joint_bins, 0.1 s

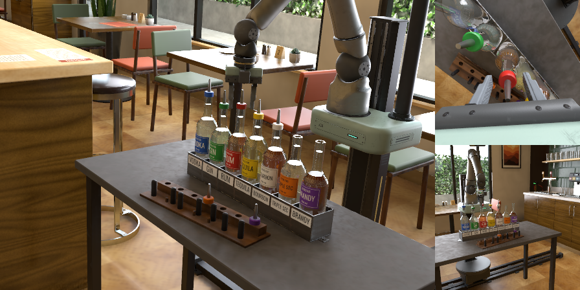R joints 8 19 0 115 0 46 -61, 480 -65 295, -1 0 -100, -80 61 1, 54. Torso joints 588. Base. Camera 1641 1233 749, -60 -73 -32, -78 62 6

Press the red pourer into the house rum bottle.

128 128 128 127 128 129 129 140 128 128 128 128
